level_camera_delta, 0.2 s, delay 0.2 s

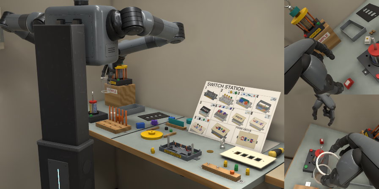R -208 311 1868, -25 95 -19, -47 5 88, 35, tips 16 12 124, 27 81 125, 6 45 64, -14 43 57. L -414 361 2019, 1 100 -1, -80 0 -61, 40, tips 17 -7 123, 27 -85 125, 6 -43 74, -13 -40 67. Base. Camera 581, 0 21 98, 100 1 0

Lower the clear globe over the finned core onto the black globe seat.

R428496558501514499485t503511499i499489499m500500500r500501499 L500500500500500500499t500500500i500501500m500500500r500500499 B500500500
